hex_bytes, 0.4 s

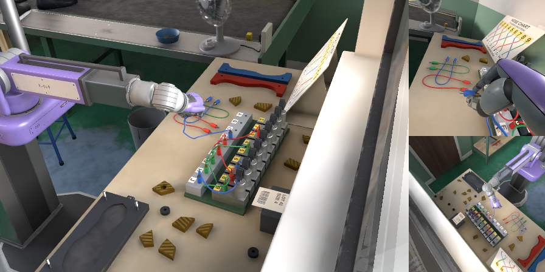R -91 811 1176, -16 91 37, 79 -11 61, 0, tips 19 37 122, 16 61 122, 7 33 74, -8 29 67, -17 31 59. Base. Camera 962, -3 61 79, 100 4 0

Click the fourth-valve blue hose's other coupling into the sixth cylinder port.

66F88E58D85A31E6B1FFF80D81C7EF8047D57F48008007E98067FF7EF800800800800800800
